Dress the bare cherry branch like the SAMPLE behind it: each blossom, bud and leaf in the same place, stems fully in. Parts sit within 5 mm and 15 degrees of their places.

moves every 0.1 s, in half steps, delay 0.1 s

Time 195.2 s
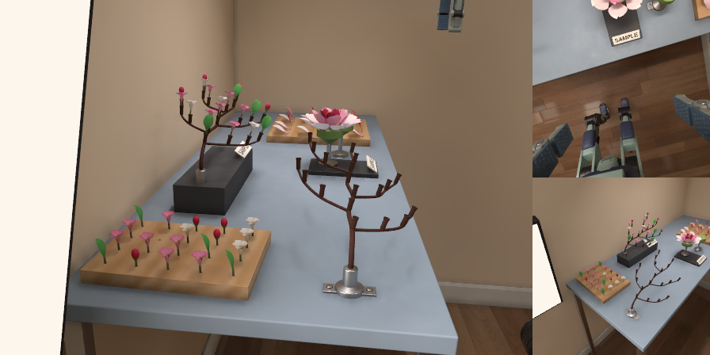C518 R605508547500600499516501599138e678431498

hold
B500501500
B501503500
B503506500
B504509500
B505512500
B506514500
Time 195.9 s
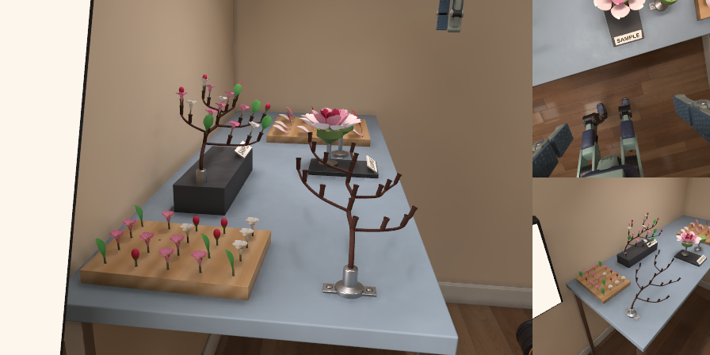C518 R604508544500600499516501599138e676431494

B507517500
B508520500
B509523500
B510524500
B510526500
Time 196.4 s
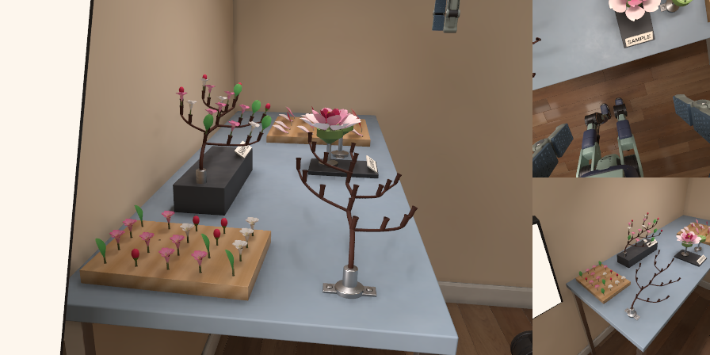C518 R598508534500600499516501599138e669431484

B511528500
B512531500
B514533500
B514534500
B514535500
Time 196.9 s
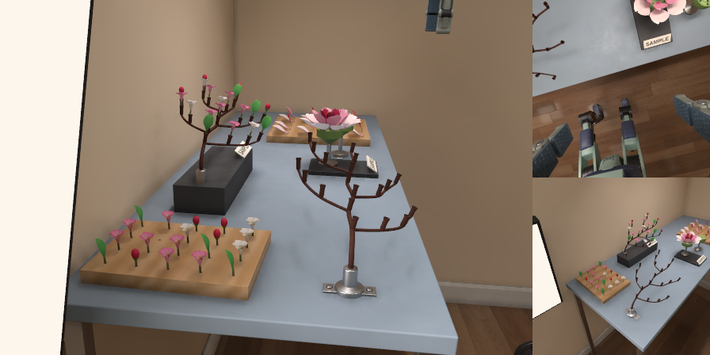C518 R587508517501600499516501599138e660431468

B515537500
B516538501
B515538501
B516539500
B516540500
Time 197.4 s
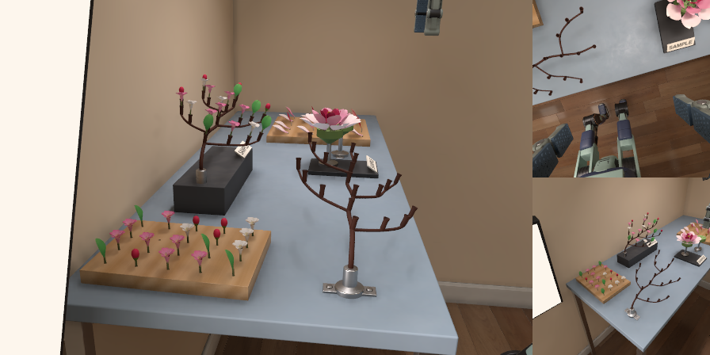C518 R576508498500600499516501599138e648431449

B516540500
B516539500
B516539500
B515538500
B515538500
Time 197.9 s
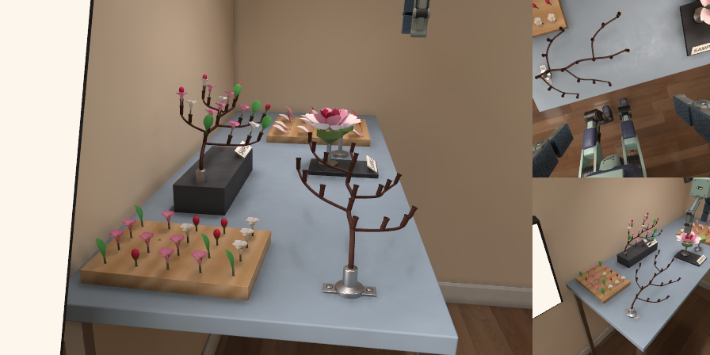C518 R565508480501600499516501599138e636431429

B515537500
B515535500
B514534500
B513533500
B513532500
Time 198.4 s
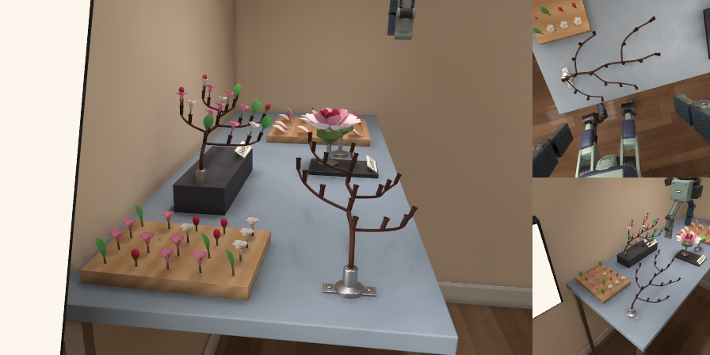C518 R554508462501600499516501599138e625431411

B512529500
B511527500
B510524500
B509522500
B508520500
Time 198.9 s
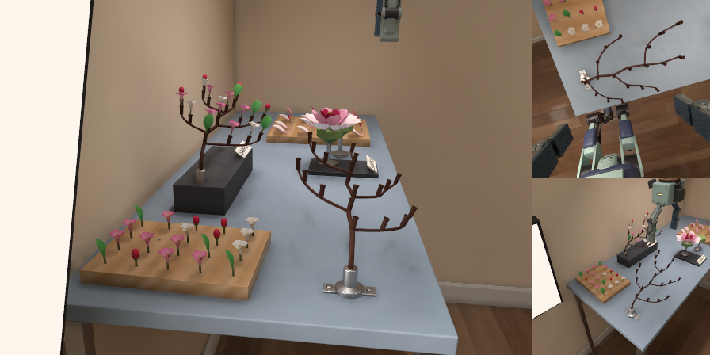C518 R545508448501600499516500599138e617431398

B507518500
B506515500
B505512501
B504509501
B502506500
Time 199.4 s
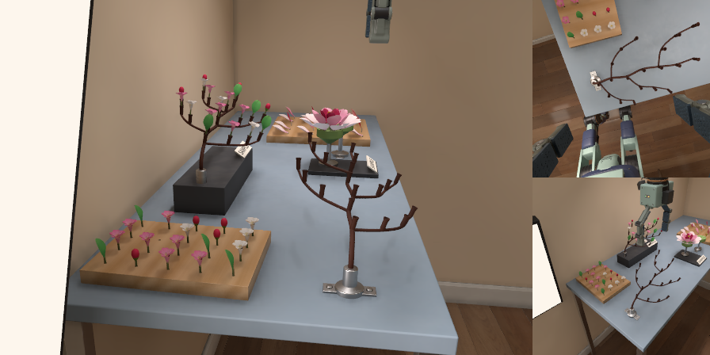C518 R540508439501600499516500599138e613431391

B501504499
hold
hold
hold
R484516493500500500460
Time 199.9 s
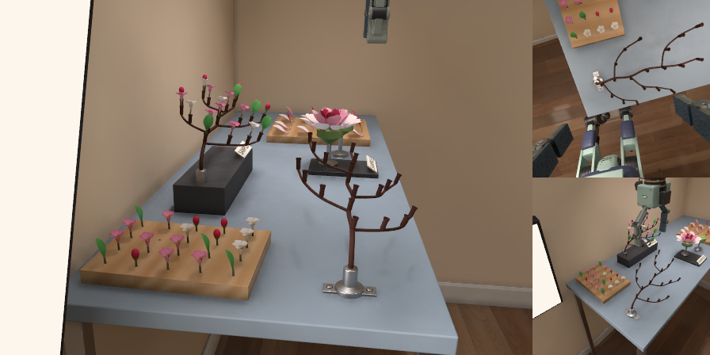C518 R540508439501600499516501599138e612431390

R464534485500500500460
R445554479500500500460
R439566477500500500460
R436572474500500500460
R433574471501500501460
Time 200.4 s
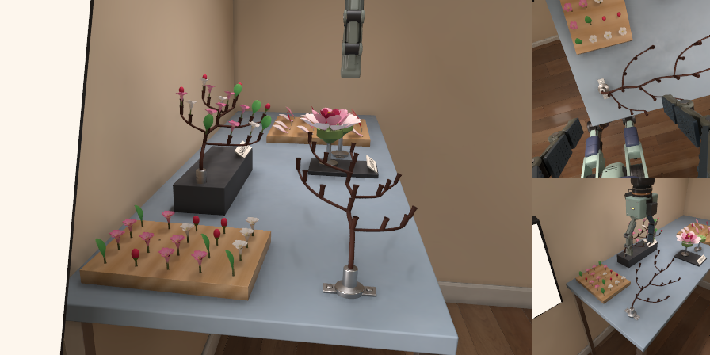C518 R528521434501600499516501599101e602435394

R435572472501502501460
R440572472500502503460
R442576474500500503471
R442576474
R442580474
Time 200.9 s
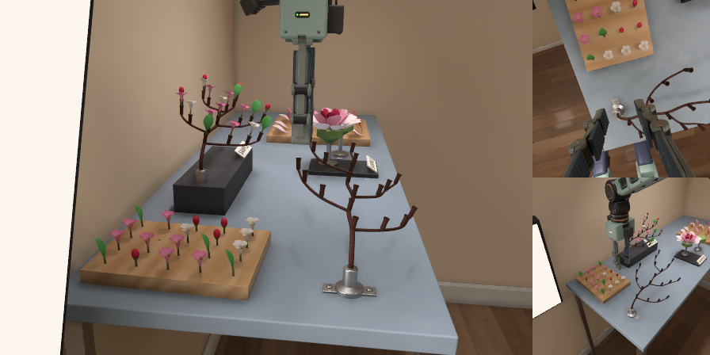C518 R511541426501600500517500599035e586443398

R443580475
R445580477
R446580478501502501500
R449580478
R452580478
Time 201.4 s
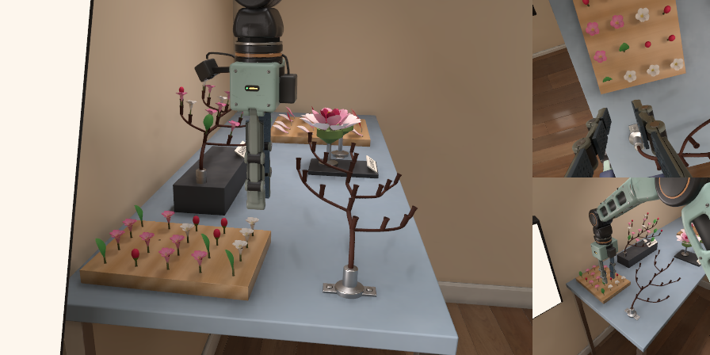C518 R495564420501600500517500598035e569456399

R460568483500500503500
R474546489
R489522494
hold
R500500500
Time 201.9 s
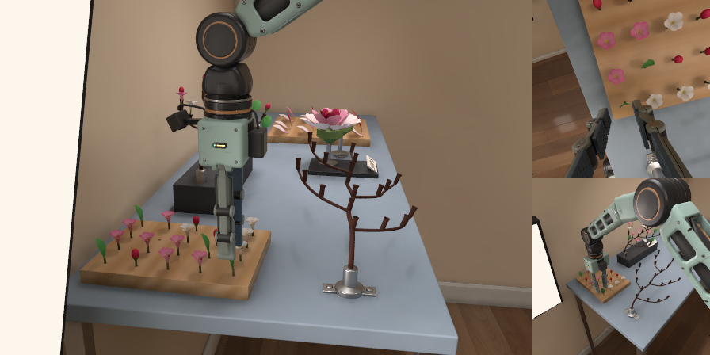C518 R488577416500600500518500598035e563464399

hold
R499500501
R499500507
R497504511500502500500
R496510510
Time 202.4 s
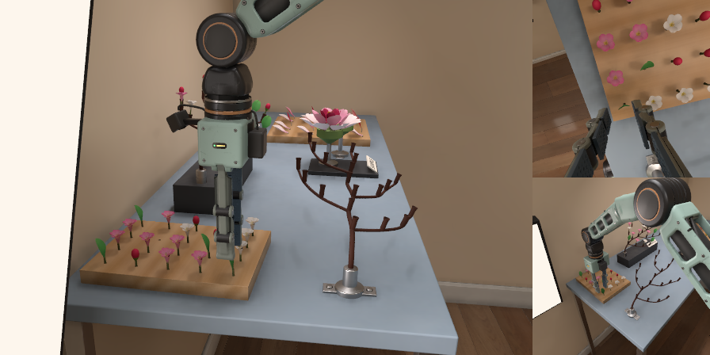C518 R488577417500600500518500598035e562464400

R497516506
R499522501
R499528501
R500526500
R500520500
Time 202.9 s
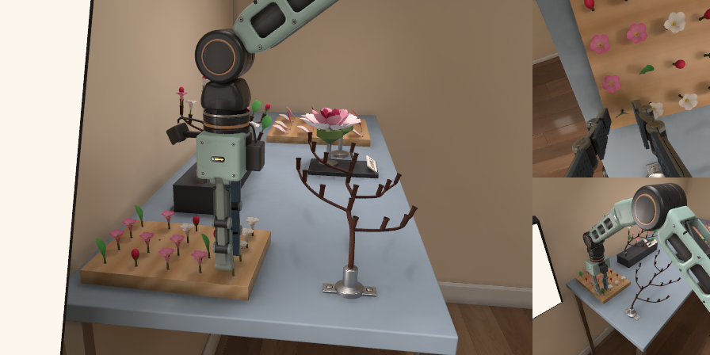C518 R487583418500600500519500598035e560467400

hold
R500502500
hold
hold
R500500500500500500483
hold
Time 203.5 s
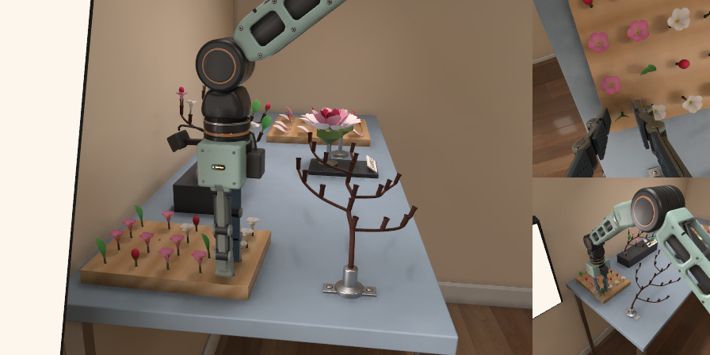C518 R487585418500600500519500598035e560468401

hold
hold
R500496500
R500480500
R501458501
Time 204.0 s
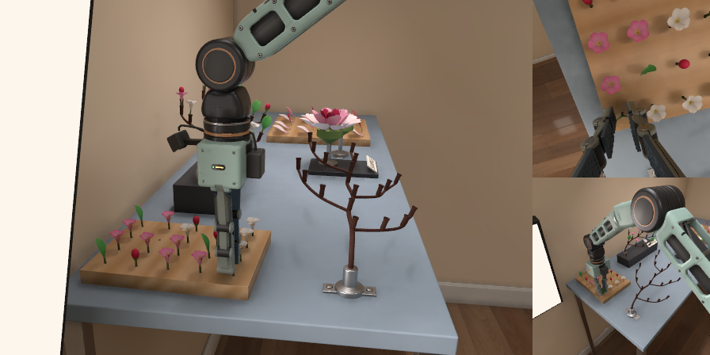C518 R487584418500600500519500598019e560467400

R509438503499506501500
R518430504496514504500
R534434508493524507500
R550442512490532507500
R560452516490536507500
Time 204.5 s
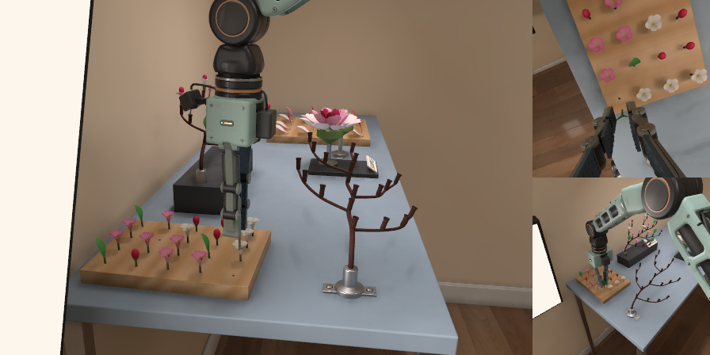C518 R493567419495600497532504595019e572454400

R564460515490534507500
R568466516490534507500
R571470519490536507500
R571474519492534506500
R572476518490534507500
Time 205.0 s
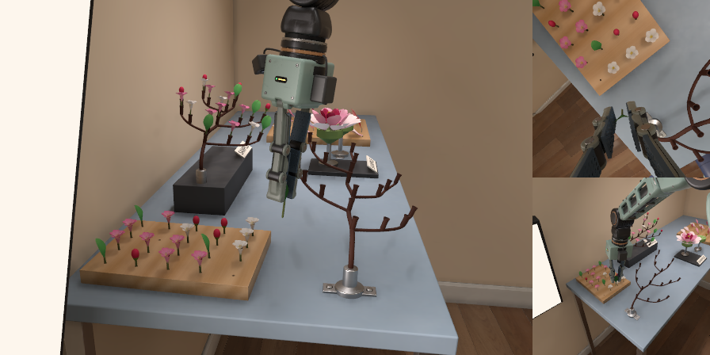C518 R511557424486599491560516578019e591441399

R574476516490534507500
R575476518490536507500
R575480518490536507500
R575484520492534509500
R572490523492532506500
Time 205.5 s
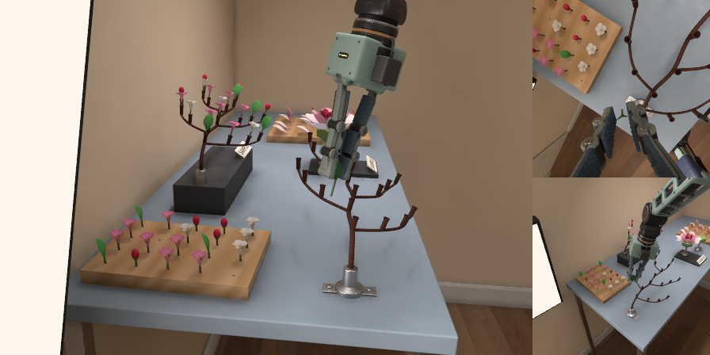C518 R531551429474596490581527552019e609432393

R574498525490534507500
R572508526490534507500
R570516529492534506500
R568522530492534506500
R568524530492534509500
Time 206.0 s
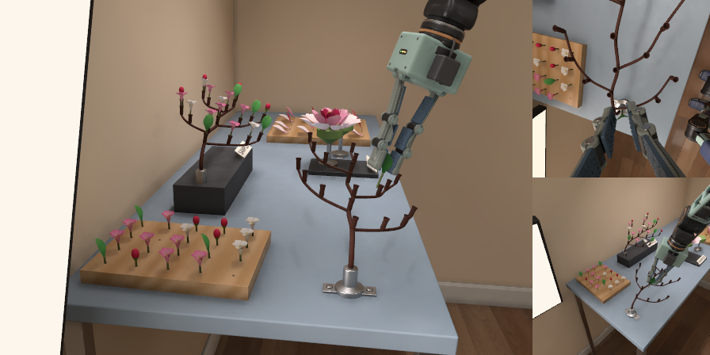C518 R553553437463593492591538518019e619430390

R570528532492534509500
R567532532493532507500
R554534528494524503500
R540532519496512501500
R523520511
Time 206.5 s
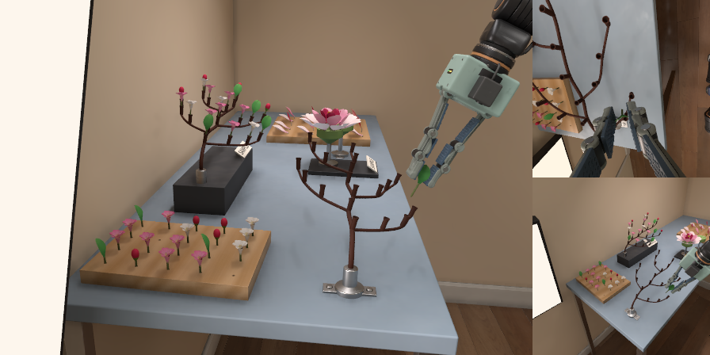C518 R568561444456590497590544494019e621431395

hold
R500500500501500499500
hold
hold
R499500501504502499500
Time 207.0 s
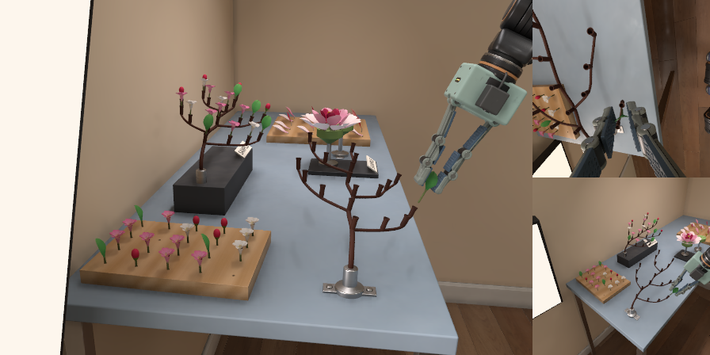C518 R570562445456590497590544493019e620431395

R497502503507504499500
R496506501
R494512500
R492518500
R492522500
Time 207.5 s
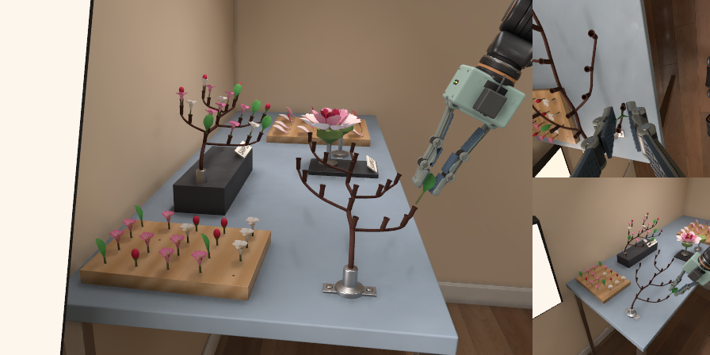C518 R568564445457590500590543493019e619431396

R492522500
R493520499
R496510499501500499500
R499504499
hold
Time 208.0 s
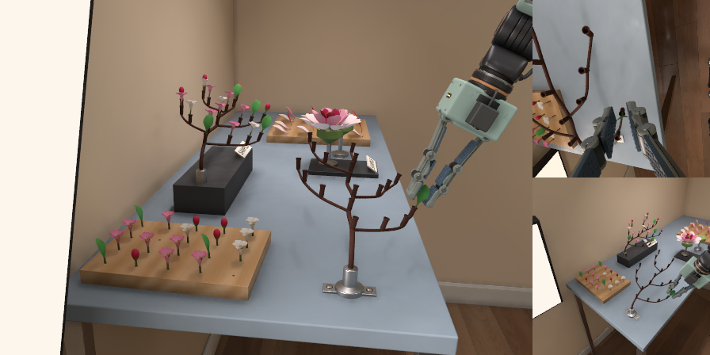C518 R567568445457590501590543493019e617432399

hold
R499502499500500500516
hold
hold
hold
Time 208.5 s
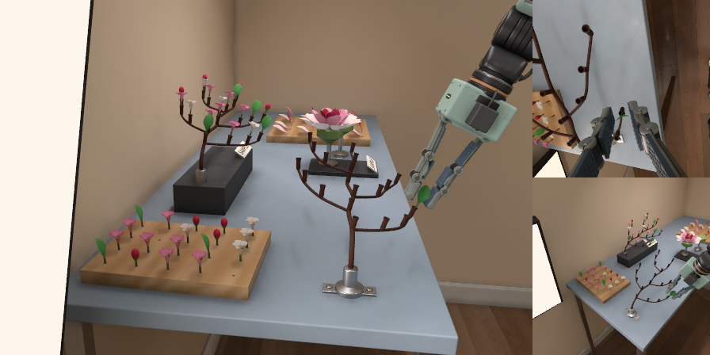C518 R567569445457590501590543493035e617432399

R501496501
R509480503
R514462503
R516442501500496500500
R513430501501490499500
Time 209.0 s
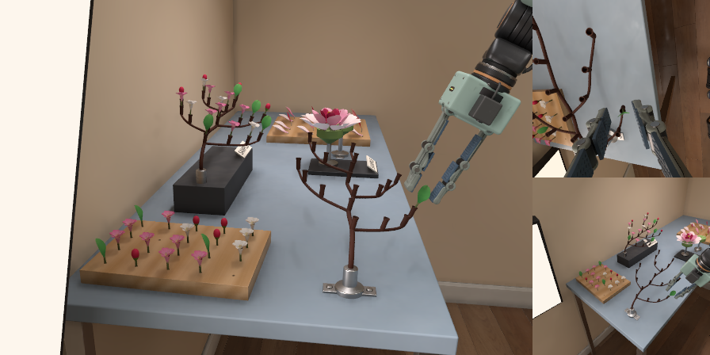C518 R569561445457590501590543494035e621430393

R496422501503478494500
R473420505506470491500
R449428506508464489500
R434442505510462490500
R422460505508464491500
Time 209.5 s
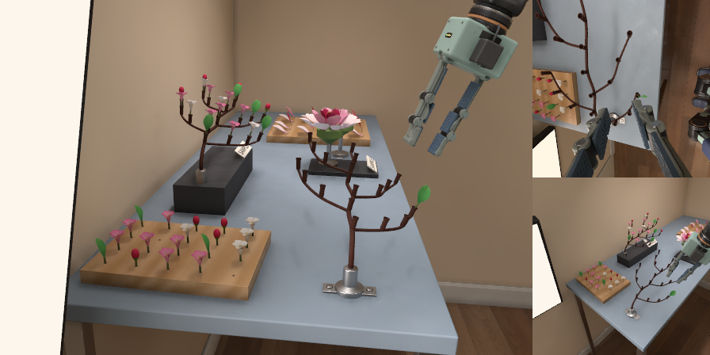C518 R560541447465594496591535522035e624429386

R415472507507466493500
R411486505506464491500
R411496505508464491500
R410508507508464491500
R411516505508464491500e438528549
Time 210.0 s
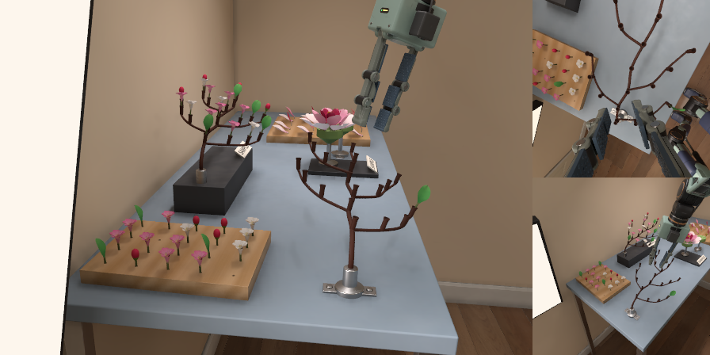C518 R539538448475596492582526551035e609433397

R412524507508464491500
R418530509508466494500
R419536508508466494500
R422540508510466493500
R425546508510464493500
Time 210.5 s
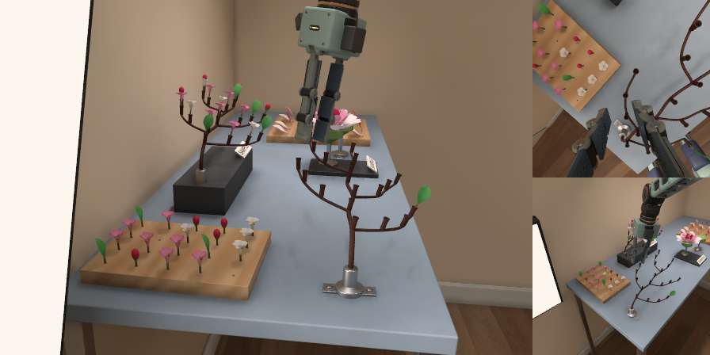C518 R514547451487599493559513579035e590445409

R431552508507464493500
R438562509507466493500
R445570508510466493500
R456578505510464493500
R468580505510466493500
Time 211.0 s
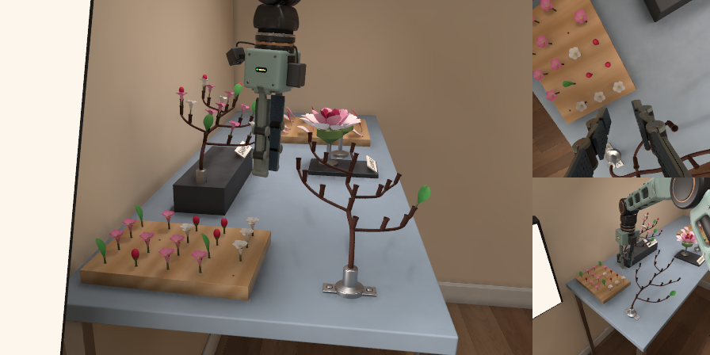C518 R499562452496600496533505594035e572462415

R482572504507476496500
R490558502504488499500
R497532500
R500510500500498500500
hold
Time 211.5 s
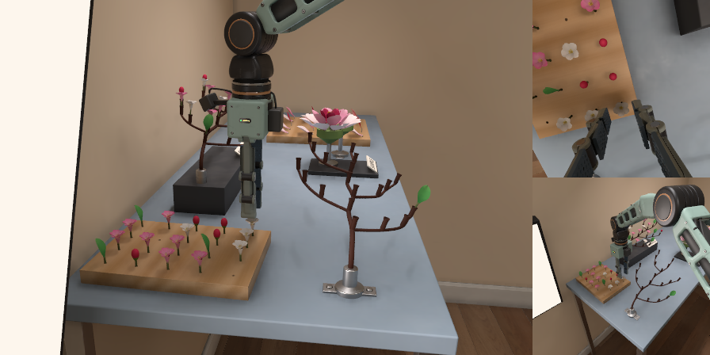C518 R495577453500600500519500598035e566470416

hold
R500508500
R500518500
R501526501
R501528501
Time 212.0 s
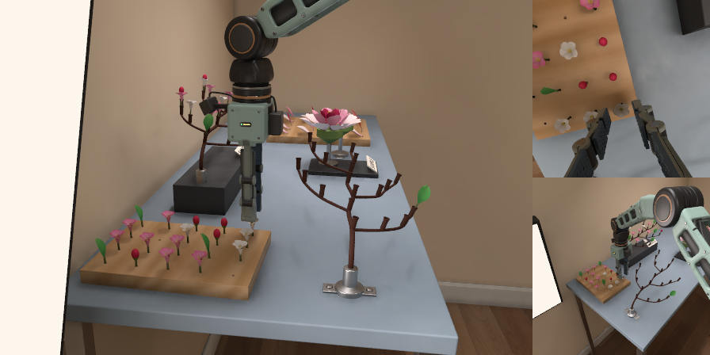C518 R495579453500600500518500598035e565471417

R500524500
R500518500
R500508500
hold
R500500500
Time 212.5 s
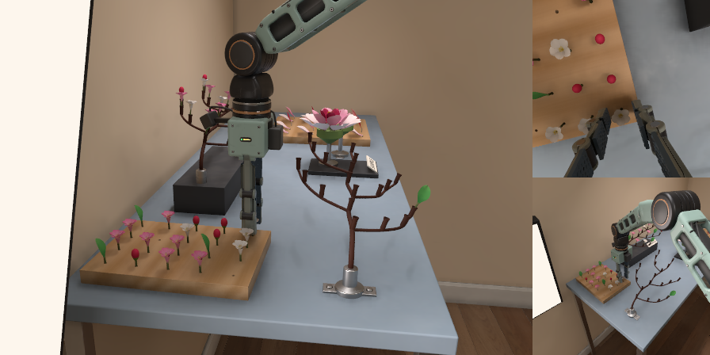C518 R495584453500600500518500598035e564473417

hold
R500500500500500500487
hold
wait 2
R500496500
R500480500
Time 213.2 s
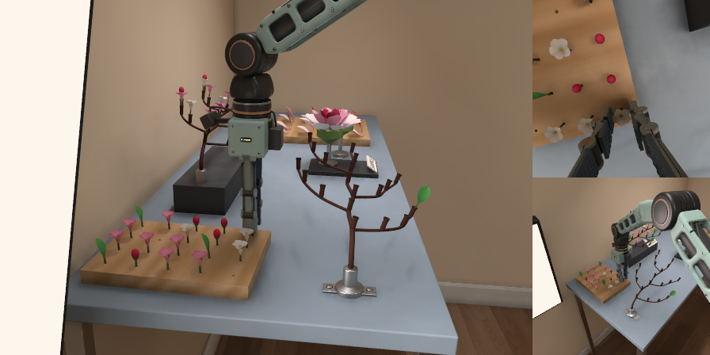C518 R495584453500600500518500598024e564473417

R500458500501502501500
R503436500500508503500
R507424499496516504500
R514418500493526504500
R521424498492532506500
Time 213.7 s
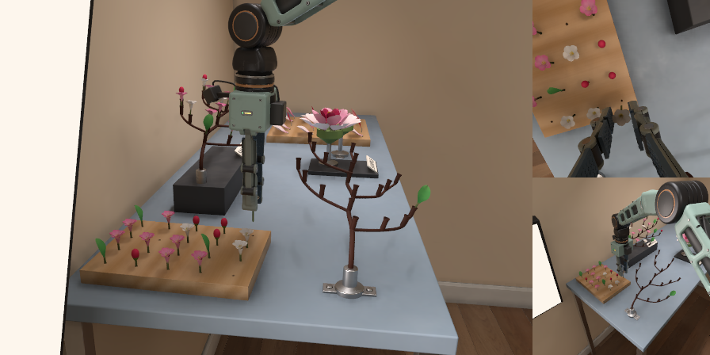C518 R496569453497600499527502596025e570464415

R528430497492536509500
R538434495492536509500
R549438495492536509500
R557444494490536507500
R562452491490536507500
